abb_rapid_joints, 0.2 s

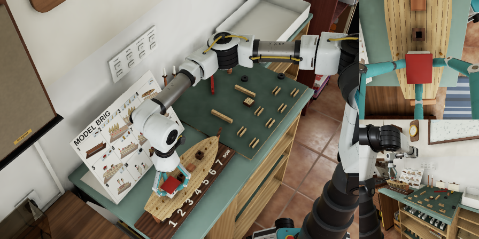R joints 84 19 -89 73 -96 86 119, 580 16 967, 1 2 -100, -42 91 2, 42, tips 0 -29 199, 26 14 199, -21 11 199. Torso joints 438. Base. Camera 458 686 2112, 7 -64 -76, -100 -4 -6
MoveAbsJ [83.6,18.7,-89.2,72.7,-95.6,85.6,119.1], vmax, fine, tool0;
g_MoveTo 41.9;
Set_thumb [0.0,-28.9,198.9];
Set_index [25.6,13.8,198.7];
Set_middle [-21.2,11.5,198.8];
Set_torso [437.9];
Set_base [0.0,0.0,0.0];

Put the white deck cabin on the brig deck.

MoveAbsJ [83.1,18.5,-89.4,72.5,-95.9,85.2,119.0], vmax, fine, tool0;
g_MoveTo 26.7;
Set_thumb [1.0,-18.2,196.8];
Set_index [14.0,1.2,194.7];
Set_middle [-17.4,8.8,197.8];
Set_base [0.0,-0.2,0.0];
